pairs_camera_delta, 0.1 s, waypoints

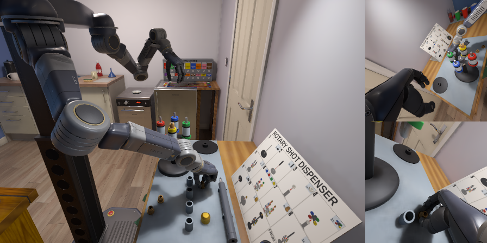R 80 251 740, 0 91 42, 76 -27 59, 11, tips 16 32 124, 24 59 125, 6 57 125, -10 40 64, -21 39 58. L -41 -215 933, 0 91 41, -80 -24 54, 44, tips 15 -17 124, 24 -76 125, 6 -76 125, -10 -40 66, -22 -39 59. Base. Camera 565, 0 -91 -42

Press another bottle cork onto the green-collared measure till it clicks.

R: position x=+0 y=-4 z=-2 grip=-11 thumb thumb_x=+1 thumb_y=+10 thumb_z=-3 index index_x=-1 index_y=-5 index_z=-2 middle middle_x=+0 middle_y=-4 middle_z=-1 ring ring_x=+0 ring_y=+0 ring_z=-2 little little_x=+1 little_y=+0 little_z=-2 | L: position x=+0 y=+0 z=+0 rotation rx=-0.3 ry=+0.4 rz=+0.4 thumb thumb_x=+0 thumb_y=+0 thumb_z=+0 index index_x=+0 index_y=+0 index_z=+0 middle middle_x=+0 middle_y=+0 middle_z=+0 ring ring_x=+0 ring_y=+0 ring_z=+0 little little_x=+1 little_y=+0 little_z=-1 | base forward=+0 left=+0 turn_left=+0.0
